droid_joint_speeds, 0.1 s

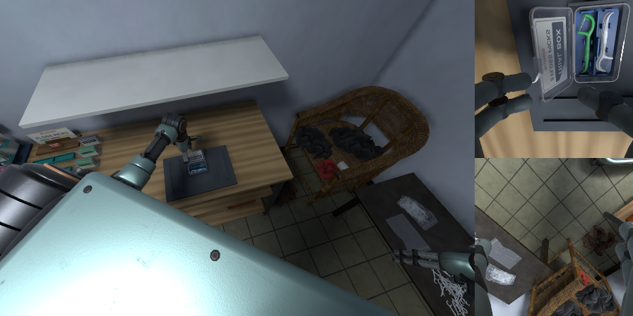R joints -36 92 110 78 -56 -65, 347 -477 193, 0 0 -100, 0 100 0, 126, tips 0 -75 146, 12 74 147, -12 74 147. L joints 7 29 81 27 -86 29, 458 441 80, 5 4 -100, -84 -54 -6, 41, tips 0 31 131, 12 -28 131, -12 -28 131. Torso joints 851. Base. Head 24 58. Camera 116 27 818, 48 22 -85, 41 -91 0

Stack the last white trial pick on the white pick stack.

[-0.20, 0.29, -0.02, 0.17, 0.28, 0.06, 0.00, 0.000, 0.000, 0.000, 0.000, 0.000, 0.000, 0.000, 0.000, 0.000, 0.18, 0.19, -0.62, 0.29, 0.19, -1.25, 0.77, 0.000, -0.010, -0.006, 0.000, 0.063, -0.002, 0.000, 0.071, -0.002, 0.000, 0.000, 0.000, 0.00, 0.00, 0.00]
